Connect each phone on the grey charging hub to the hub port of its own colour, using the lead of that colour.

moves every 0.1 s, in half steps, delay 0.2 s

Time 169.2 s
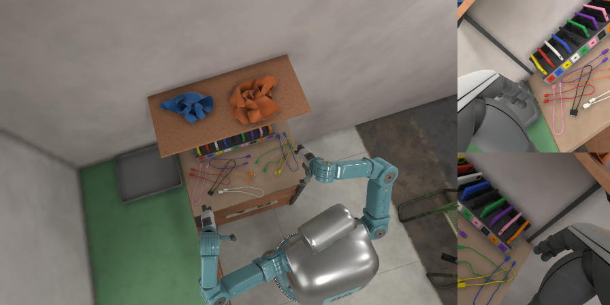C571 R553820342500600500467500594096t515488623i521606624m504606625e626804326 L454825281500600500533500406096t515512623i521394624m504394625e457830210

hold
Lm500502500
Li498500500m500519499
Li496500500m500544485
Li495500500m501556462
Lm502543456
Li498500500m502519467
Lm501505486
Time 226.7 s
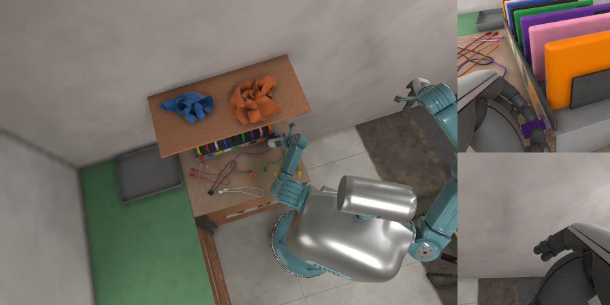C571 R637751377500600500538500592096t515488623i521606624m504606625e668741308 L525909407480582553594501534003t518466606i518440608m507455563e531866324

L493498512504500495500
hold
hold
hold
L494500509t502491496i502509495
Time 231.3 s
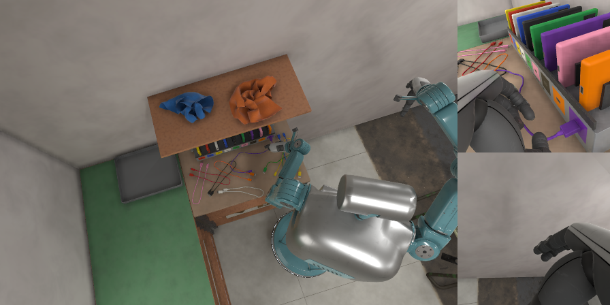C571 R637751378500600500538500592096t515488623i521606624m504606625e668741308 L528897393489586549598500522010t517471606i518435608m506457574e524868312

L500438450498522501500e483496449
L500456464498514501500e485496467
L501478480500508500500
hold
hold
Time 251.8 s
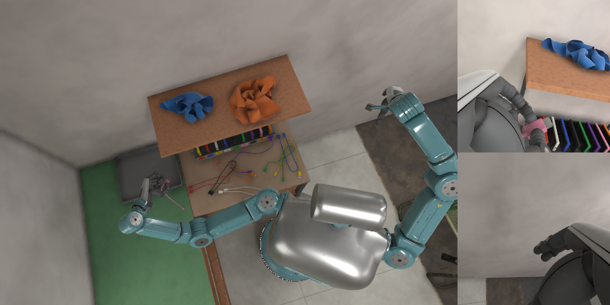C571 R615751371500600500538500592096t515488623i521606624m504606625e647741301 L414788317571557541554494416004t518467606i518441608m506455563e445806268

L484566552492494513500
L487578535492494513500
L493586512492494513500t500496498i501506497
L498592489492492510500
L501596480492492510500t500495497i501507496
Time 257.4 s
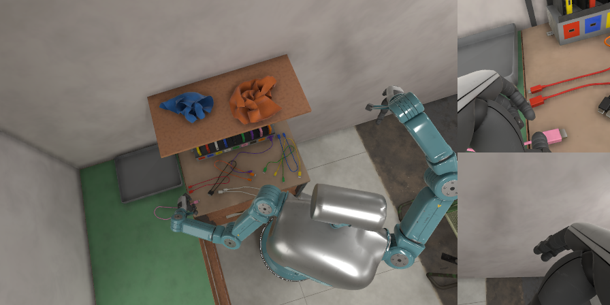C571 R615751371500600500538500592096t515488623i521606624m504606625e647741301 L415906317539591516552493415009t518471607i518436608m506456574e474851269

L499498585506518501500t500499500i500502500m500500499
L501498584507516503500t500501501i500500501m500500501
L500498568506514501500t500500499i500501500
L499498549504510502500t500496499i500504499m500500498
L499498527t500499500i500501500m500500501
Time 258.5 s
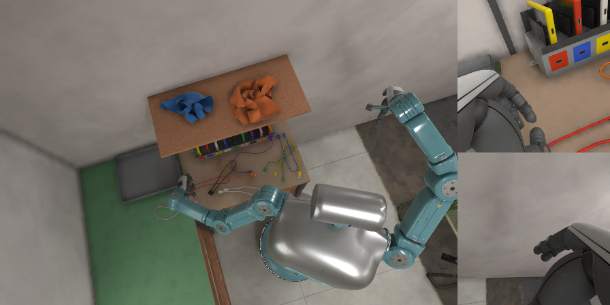C571 R615751371500600500538500592096t515488623i521606624m504606625e647741301 L415906343539591515536500407002t518466606i518440607m506457574e466851284

L520534508
L521538510500502500500
L520534508
L515526504
L509520503
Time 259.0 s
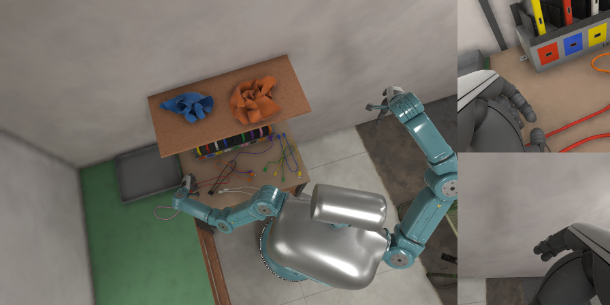C571 R615751371500600500538500592096t515488623i521606624m504606625e647741301 L419913344539591514534500406003t518466606i518439608m506457574e468853286

L507514503t500497500i500503500
L503510501t500495500i500505500
hold
L500506500i500505500
Li500505500
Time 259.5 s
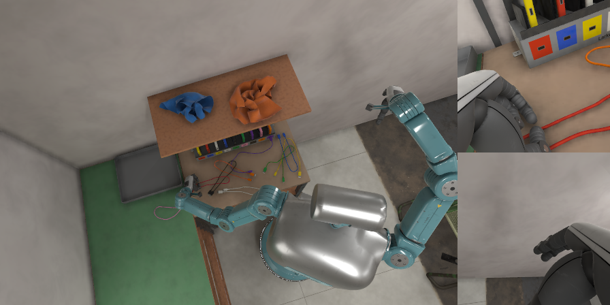C571 R616751371500600500538500592096t515488623i521606624m504606625e647741301 L421916345539591515534500406000t518463606i518442608m506457574e469854287

hold
L502506499t499499500i500504500
Lt499497501i500504500
hold
Lt499496500i500504499
L502504499t499499499i500502499
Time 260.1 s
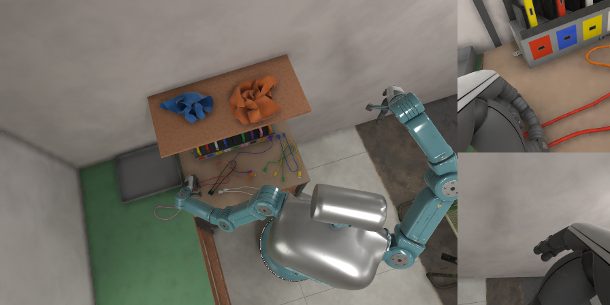C571 R616751371500600500538500592096t515488623i521606624m504606625e647741301 L421916345539591515534500406000t518461606i519448608m506457574e469854287

L502496499t500496497i501505497m500500498e506504501
L507480503499506498500t501492495i502508495m500500497
L516460506500518500500m500500497
L528446513500536500500t500495497i501505497m500500497
L544436519500554500500m500500497
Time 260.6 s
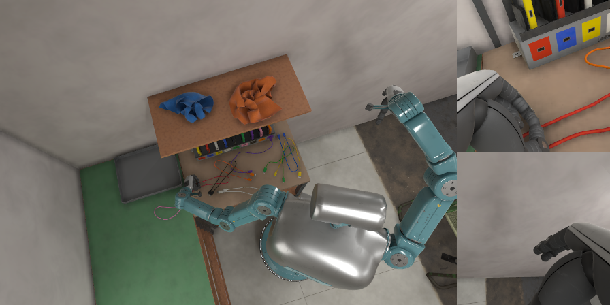C571 R615751371500600500538500592096t515488623i521606624m504606625e647741301 L422913346540591513531500405000t518461607i519449608m506457572e470854286

L553430525500566500500i501506497m500500497
L554430524499572498500t500494496i501506496m500500497
L551438521499564498500t500493496i501507496m500500497
L540450517501552497500t501491495i502508495m500500497
L527468511501534497500i502509494m500500497
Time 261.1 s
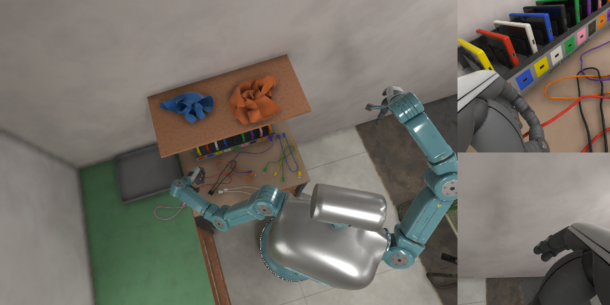C571 R615751371500600500538500592096t515488623i521606624m504606625e647741301 L433898349541591494486500401000t518461607i519449608m507457568e463849289

L512484504i502507495m500500497
Lt500495497i501505497
L500500500i501504497m500499498
hold
Lm500499500
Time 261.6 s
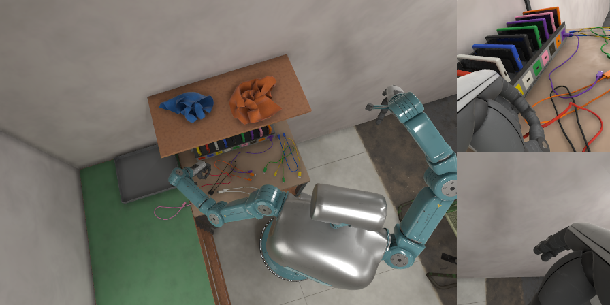C571 R615751371500600500538500592096t515488623i521606624m504606625e647741301 L438891351539591483461500408000t519461607i519449608m507456564e460846292

hold
hold
hold
hold
hold
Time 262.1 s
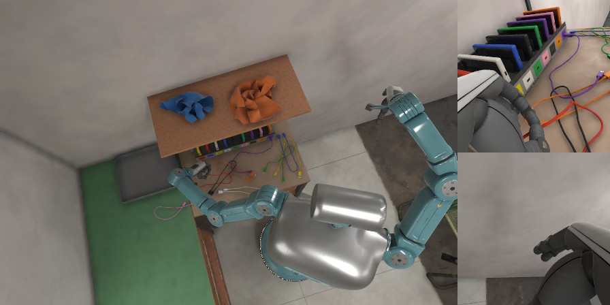C571 R615751371500600500538500592096t515488623i521606624m504606625e647741301 L438891351539591483461500408000t519461607i520449608m507455563e460846292

L517492503500514500500
L534482508500530500500e490490507
L555472514499546498500e476474507
L569470514496558498500e464460507
L580478509498564497500e460454512
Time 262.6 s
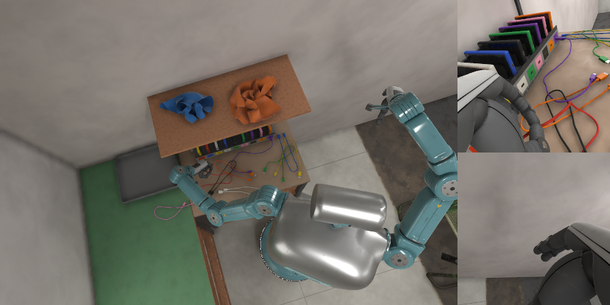C571 R615751371500600500538500592096t515488623i521606624m504606625e647741301 L442889352537591480452500412000t519461607i520449608m507455563e459846293

L587490500498566497500t500494497i501506497e469460518
L589502493498566497500t500493496i501507496e475464524
L589510489498566497500m500500499e484474530
L588514484498566497500t500491495i501508495e485474539
L589514486499564498500i501509494e492482546
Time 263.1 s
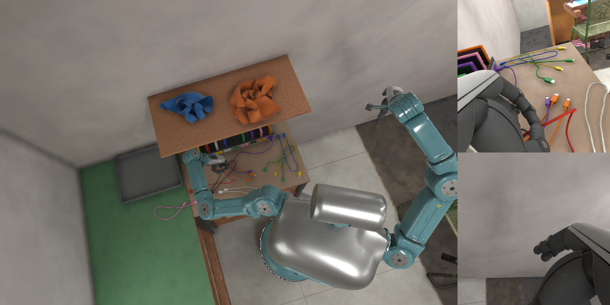C571 R615751371500600500538500592096t515488623i521606624m504606625e647741301 L462885353521590461412499452000t519461607i520449608m507455563e450835297

L590514483497564499500
L591514485497566499500
L589514486497566499500e510494573
L585516484497564499500e520502573
L575526479497564499500e533516567
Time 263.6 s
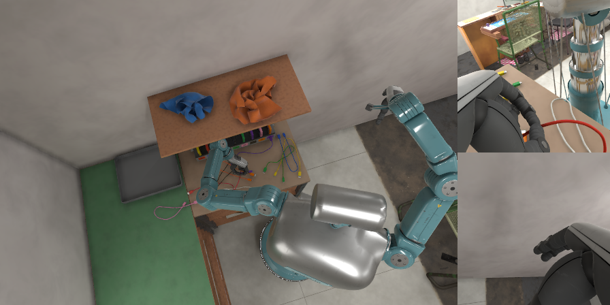C571 R615751371500600500538500592096t515488623i521606624m504606625e647741301 L484889348495588453400499510000t519461607i520449608m507455563e450832309

L565540475499564498500e542524563
L549556469497564499500e547530553
L537568466498564501500e549534541
L530572463498562501500e552538530
L527568468498554501500e550534524
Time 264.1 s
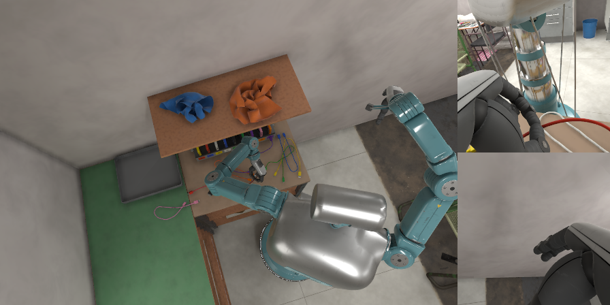C571 R615751371500600500538500592096t515488623i521606624m504606625e647741301 L501897343469587462423500564000t519461607i520449608m507455563e458836327

L519556478500536500500e539526515
L509542489500520500500
L502530496
L501520497t500492495i501507495
Lt499495497i500503497m500500503
